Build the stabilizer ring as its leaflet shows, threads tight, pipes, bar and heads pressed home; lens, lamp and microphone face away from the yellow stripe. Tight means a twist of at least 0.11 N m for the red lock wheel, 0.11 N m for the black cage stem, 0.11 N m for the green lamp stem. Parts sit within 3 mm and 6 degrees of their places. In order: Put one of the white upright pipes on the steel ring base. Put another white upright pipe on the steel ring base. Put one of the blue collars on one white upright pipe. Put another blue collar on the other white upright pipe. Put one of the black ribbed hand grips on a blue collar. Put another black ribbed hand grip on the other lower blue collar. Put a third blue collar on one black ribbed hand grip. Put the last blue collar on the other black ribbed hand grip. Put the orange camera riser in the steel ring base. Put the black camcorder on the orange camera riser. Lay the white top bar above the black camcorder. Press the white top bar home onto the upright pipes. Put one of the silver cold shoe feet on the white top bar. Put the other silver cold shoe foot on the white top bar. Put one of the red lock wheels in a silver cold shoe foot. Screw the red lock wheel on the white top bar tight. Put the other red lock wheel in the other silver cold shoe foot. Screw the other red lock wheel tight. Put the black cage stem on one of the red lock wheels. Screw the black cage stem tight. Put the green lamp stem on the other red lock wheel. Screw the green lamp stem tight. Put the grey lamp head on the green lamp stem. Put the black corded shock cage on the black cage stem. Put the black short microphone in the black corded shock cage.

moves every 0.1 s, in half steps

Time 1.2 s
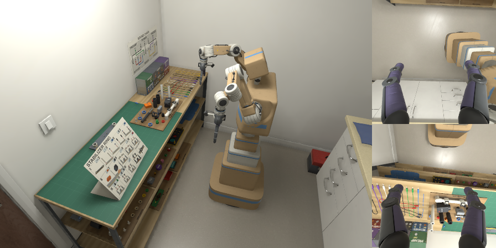C541 R536723655500600500473500404126t500426646i500574647e592662656 L548722492500600500527500596126t500575646i500426647e574652542

R504498501 L502498501
R504494501 L502492501e490500501
R504482501e500484500 L504480501e478496502
R504466501e502468501 L504464501e471486501
R505450503e505456495 L504452501e472474497
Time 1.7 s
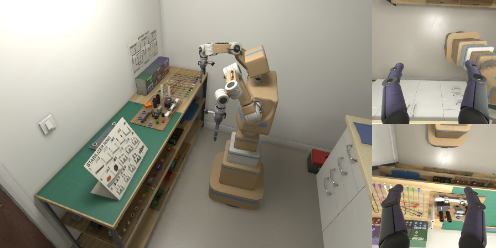C541 R536718655500600500473500404126t500426646i500574647e593659655 L548717492500600500527500596126t500575646i500426647e571651543

R504440501e505454486 L504442501e486462493
R504444501e503456489 L502442501e497456495
R504452501e500460494 L502450501e501456496
R502456501e498460499 L502454501e501456498
R503456503e498460499 L502454501e499456498
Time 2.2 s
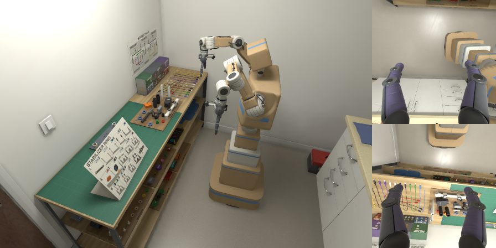C541 R536705655500600500473500404126t500426646i500574647e594646653 L548704492500600500527500596126t500575646i500426647e570640542

R505454503e498458501 L502454501e499456498
R504456501e498458501 L504454501e498458501
R504464501e498460507 L504462501e495462503
R502478501e496472509 L502476501e493474504
hold
